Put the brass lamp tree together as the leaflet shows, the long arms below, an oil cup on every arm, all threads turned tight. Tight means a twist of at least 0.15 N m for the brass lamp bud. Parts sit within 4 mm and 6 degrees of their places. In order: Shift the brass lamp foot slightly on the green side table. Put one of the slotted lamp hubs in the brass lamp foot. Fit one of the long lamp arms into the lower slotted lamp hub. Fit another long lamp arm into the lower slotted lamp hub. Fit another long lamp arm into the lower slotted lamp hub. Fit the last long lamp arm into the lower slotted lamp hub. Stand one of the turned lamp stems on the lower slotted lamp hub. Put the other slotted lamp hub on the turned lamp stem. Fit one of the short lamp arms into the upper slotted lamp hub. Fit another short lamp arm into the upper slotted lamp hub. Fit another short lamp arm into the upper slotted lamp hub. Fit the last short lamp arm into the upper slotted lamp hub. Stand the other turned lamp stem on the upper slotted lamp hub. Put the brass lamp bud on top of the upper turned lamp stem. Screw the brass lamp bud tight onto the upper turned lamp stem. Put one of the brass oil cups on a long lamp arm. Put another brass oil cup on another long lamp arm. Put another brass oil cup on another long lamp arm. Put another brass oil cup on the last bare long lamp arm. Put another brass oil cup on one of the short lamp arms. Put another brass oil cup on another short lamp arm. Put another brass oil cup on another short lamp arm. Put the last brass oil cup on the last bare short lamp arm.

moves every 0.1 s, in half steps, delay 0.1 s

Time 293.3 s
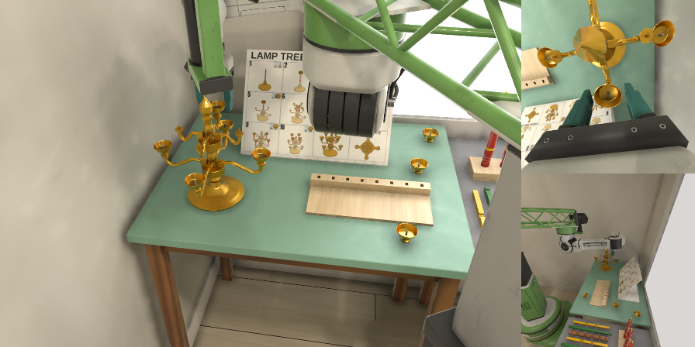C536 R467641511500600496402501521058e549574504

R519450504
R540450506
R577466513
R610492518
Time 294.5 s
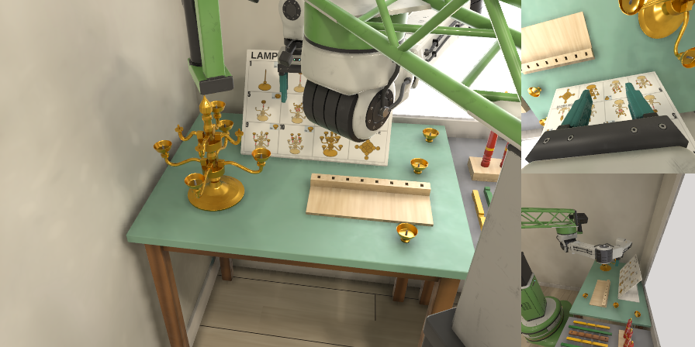C536 R522642517500600496402501521061e595575481

R624550498
R624550495501500498500
R623550490
R624548488503500500500
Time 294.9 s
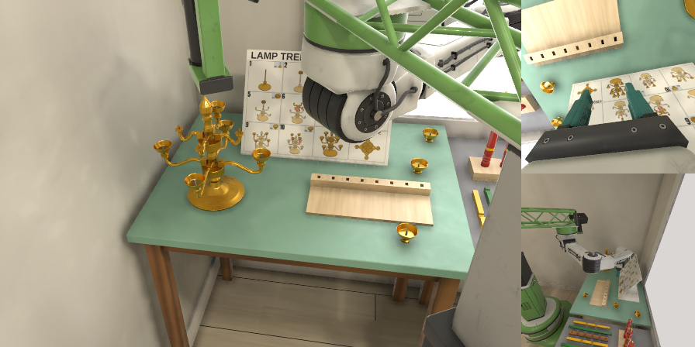C536 R548653517500600498402500520061e609580464

R624546485
R625546484
R622548481
R619552482
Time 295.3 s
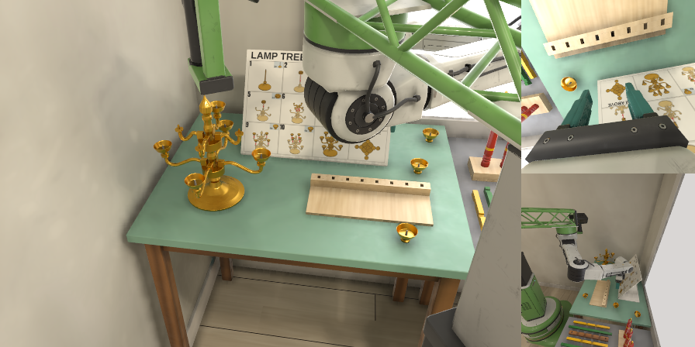C536 R574662514500600499402500520061e618585447

R609558482501500498500
R593562483
R560558489
R528548495
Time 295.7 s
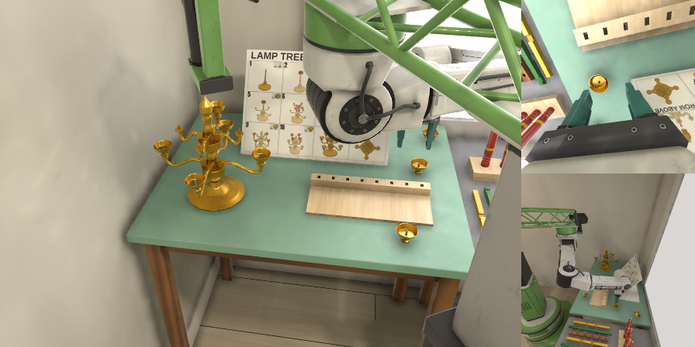C536 R596675510500600499402500520061e622591436

R507528500
R501510498
hold
hold
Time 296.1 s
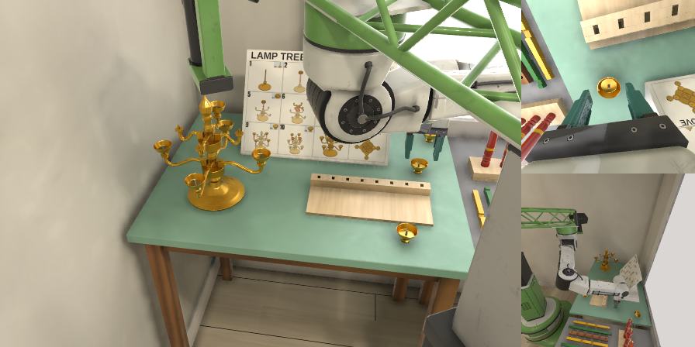C536 R600681509500600500402500520061e622595435

hold
R499516502502502501500
R498532503
R499538502
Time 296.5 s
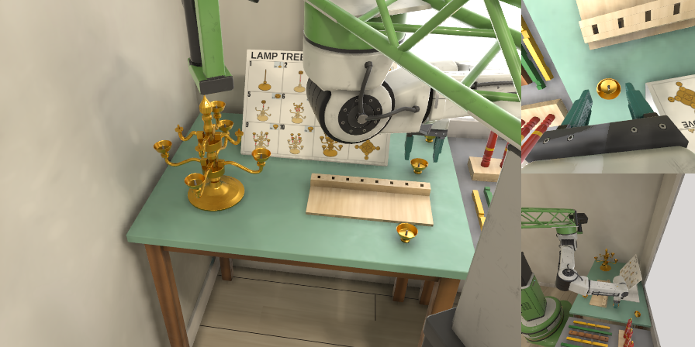C536 R600684509500600500402500521061e622596435

R499530502
R500518500
hold
hold
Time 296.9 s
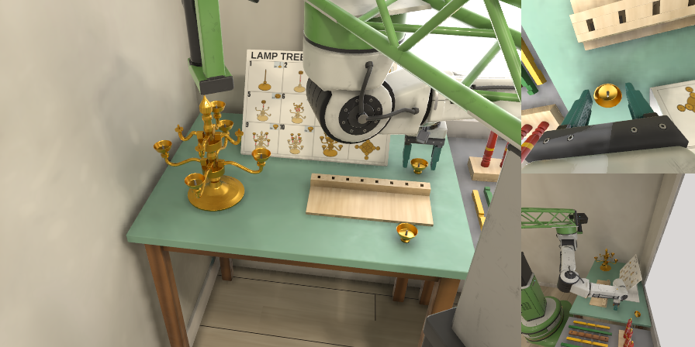C536 R600689510500600500402500521061e621600436

R500498500500500500460
R500498500500500500460
R500500500500500500460
R500500500
R500500500500500500460
R500498500500500500460
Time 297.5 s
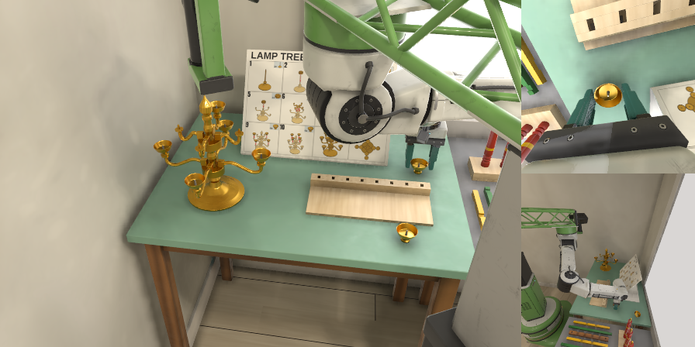C536 R600689510500600500402500521046e621600436

R500498500500500500490
R500498500500500500490
R500500500500500500490
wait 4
R498482499
R494464498e503484495
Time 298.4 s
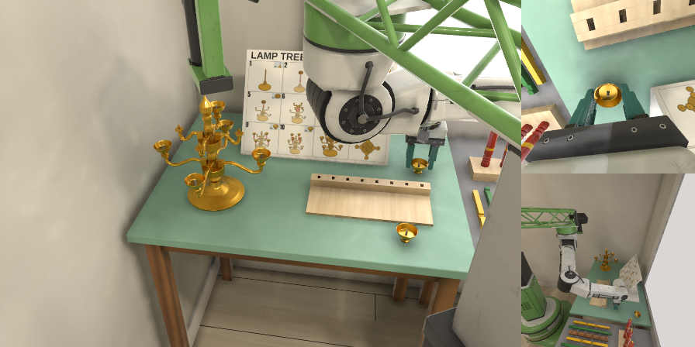C536 R600689510500600500402500521045e621600436

R477442498e506472492
R450432494
R423426491
R401430488
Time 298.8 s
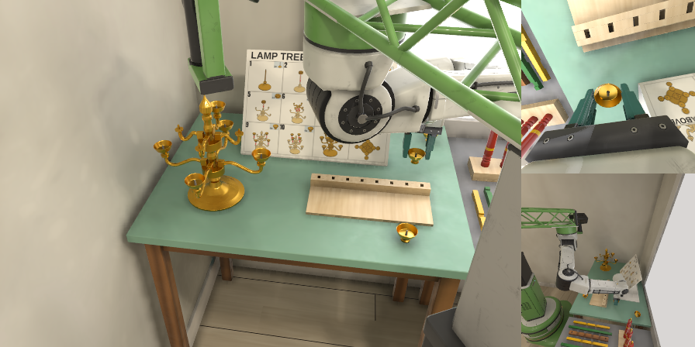C536 R595678509500600501402500521045e622594435

R389434487
R384438486
R382440486500500503500
R382440486e478476555
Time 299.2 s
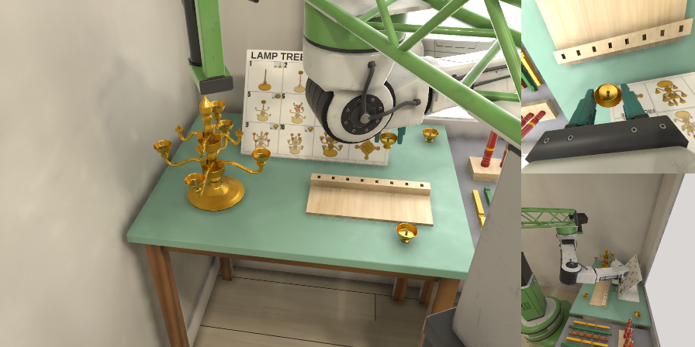C536 R573664507500600500402500521045e620585442

R384440486e472478563
R384438486500500503500
R384438486
R384442483499500504500
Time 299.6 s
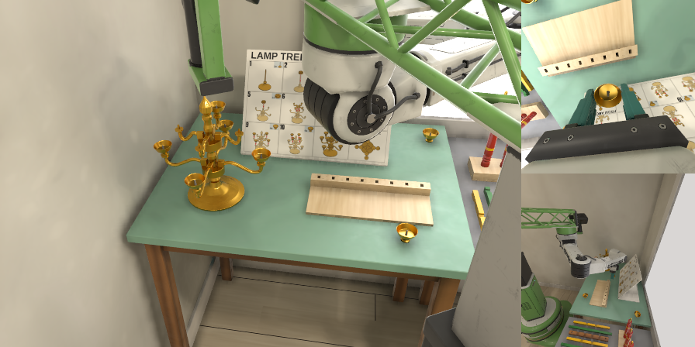C536 R549652504499600501402499521045e615580455

R382442482
R382444479
R379448477
R380452475500500503500
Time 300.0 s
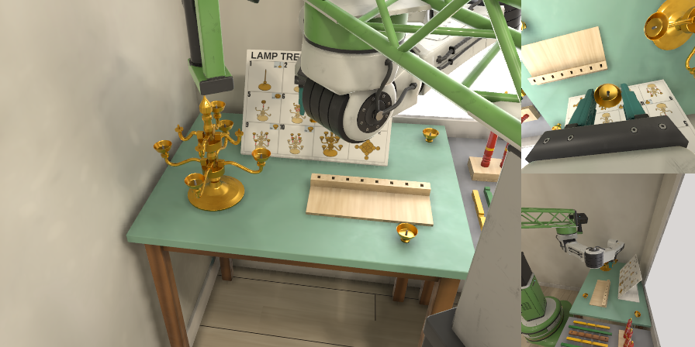C536 R524640500497600501402497521045e603573471

R379458473
R379466473
R382482472
R394498476
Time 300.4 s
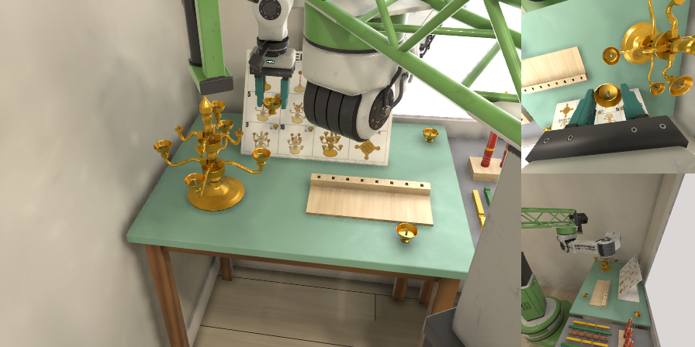C536 R499631495497600501402497522045e583566488

R428520483
R464532492
R488524496
R497508498500498503500
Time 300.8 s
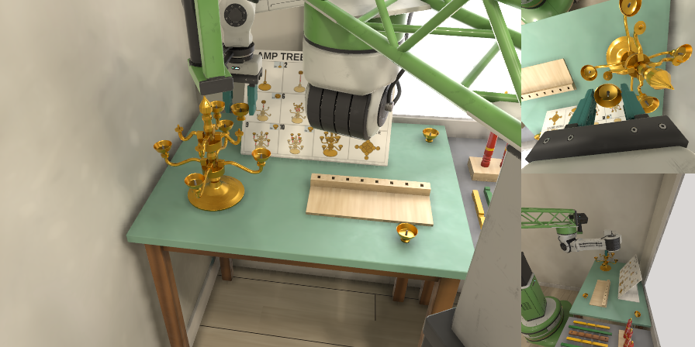C536 R484634492497600501402497522045e567567497

hold
R503500500500500500500
R500500500
R499502494
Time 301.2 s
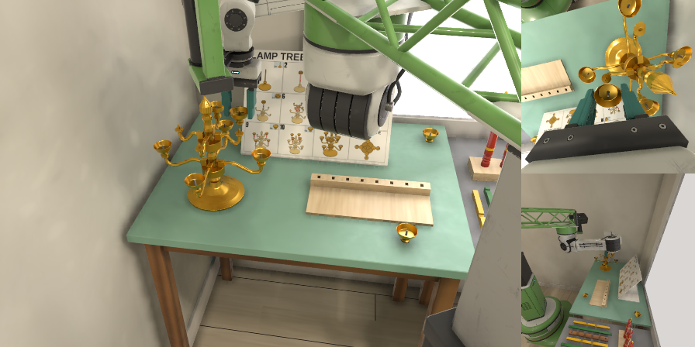C536 R483635491496600501402495521045e568568497

R497506483
R497512480
R498518489
R501522498
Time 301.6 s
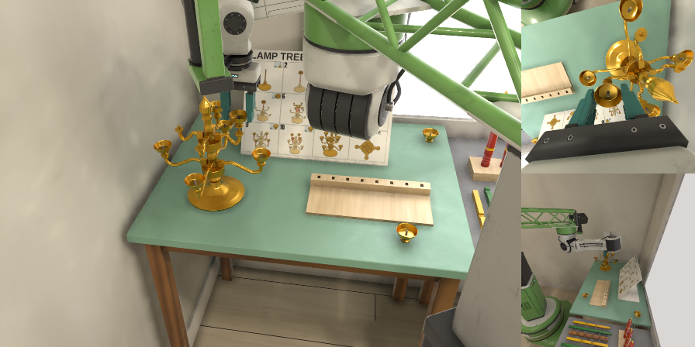C536 R482637489496600501402496521045e566568497

R500522500
R500516500
hold
hold
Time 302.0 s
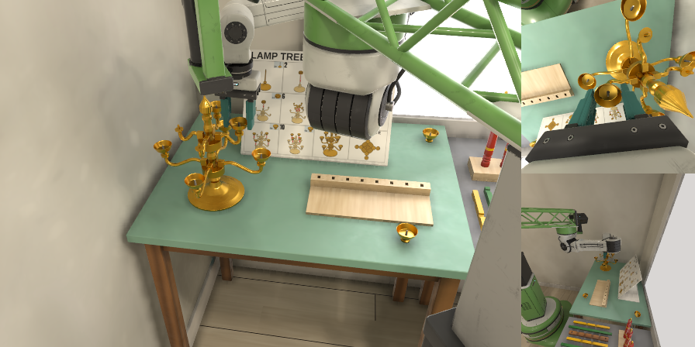C536 R482641489496600501402496521045e566571498

hold
R500500500500500500512
hold
hold
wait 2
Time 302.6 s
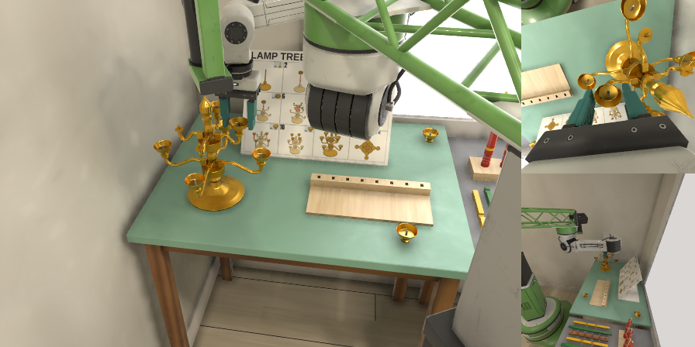C536 R482641489496600501402496521055e566571498

hold
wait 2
R501482498
R504464498
R519450494
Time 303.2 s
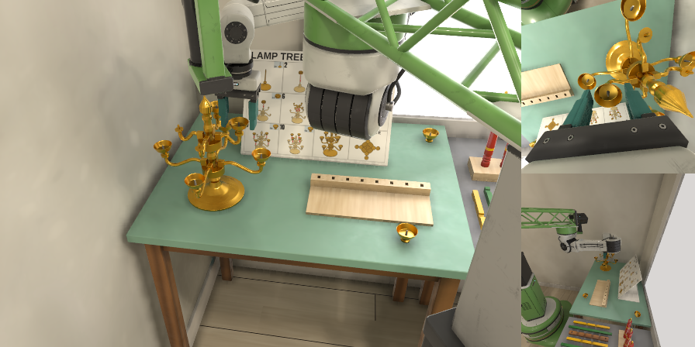C536 R482640488496600501402496521057e566570498

R539448486
R576474476
R608508467500500497503
R623536465
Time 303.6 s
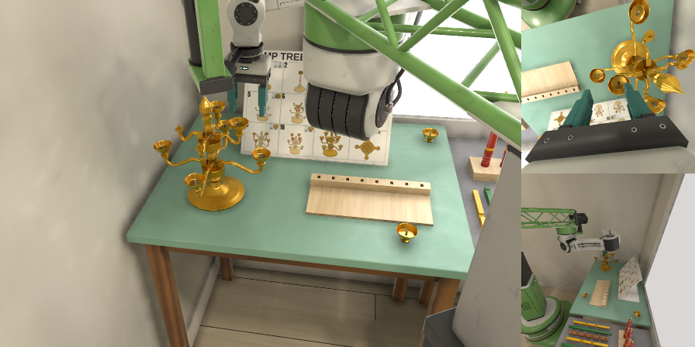C536 R491631486496600501402495521057e576565492

R623548470
R622556477
R621560479500500497500
R621562479
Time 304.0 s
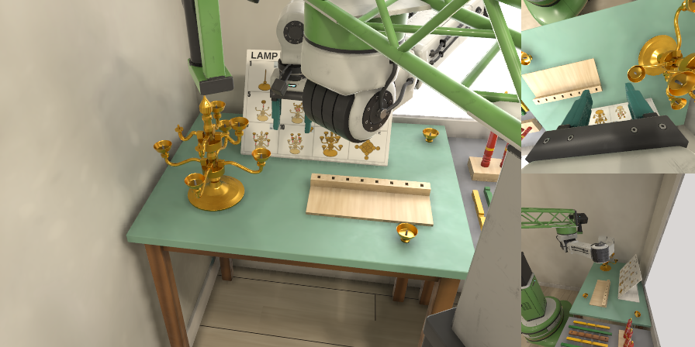C536 R516640480496600501402496521060e600571474

R618562476498500496500
R617562468
R615560457
R608556442500500497500
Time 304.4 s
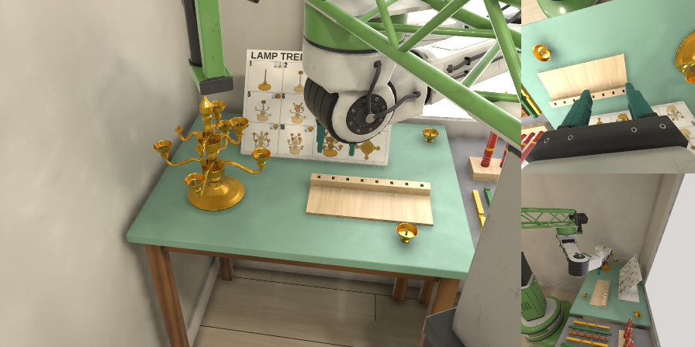C536 R541654474498600500402498521060e618578447

R602554430
R595552418
R590552412500500497500
R576556414
